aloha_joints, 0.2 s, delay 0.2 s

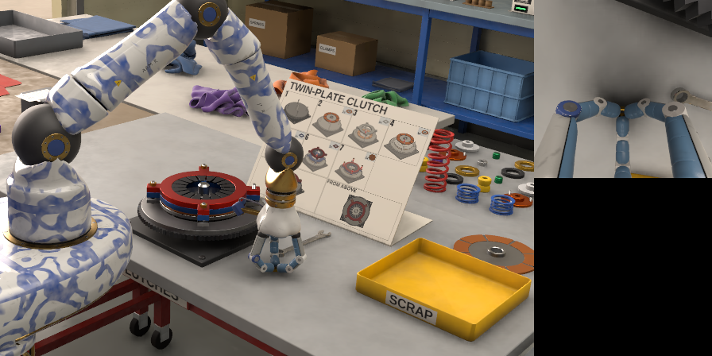R joints 19 48 -6 107 10 26 -19, 466 -179 6, -1 1 -100, 97 -23 -1, 8, tips 0 -13 131, 8 6 132, -11 6 132. Torso joints 593. Base. Camera -721 -1141 822, 71 60 -37, 66 -75 6
[0.338, 0.834, -0.100, 1.863, 0.182, 0.462, -0.339, 0.05, 0.000, -0.013, 0.131, 0.008, 0.006, 0.132, -0.011, 0.006, 0.132, 0.593, 0.000, 0.000, 0.000]

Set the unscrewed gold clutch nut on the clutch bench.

[0.341, 0.859, -0.096, 1.854, 0.184, 0.447, -0.341, 0.00, 0.000, -0.006, 0.126, 0.002, -0.001, 0.127, -0.002, 0.000, 0.125, 0.593, 0.000, 0.000, 0.000]
